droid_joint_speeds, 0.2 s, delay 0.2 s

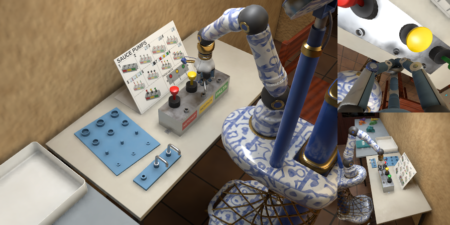R joints -36 18 -46 125 20 44 67, 413 -22 989, 0 1 -100, 1 -100 -1, 0, tips 0 -3 145, 6 5 146, -6 5 144. Torso joints 579. Base. Camera -317 1070 2153, 45 -53 -72, -77 -64 -1

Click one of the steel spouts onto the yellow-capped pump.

[-0.25, -0.12, 0.16, -0.09, 0.02, 0.24, 0.26, 0.87, 0.000, 0.000, 0.000, 0.000, 0.000, 0.000, 0.000, 0.000, 0.000, 0.000, 0.000, 0.000, 0.00]
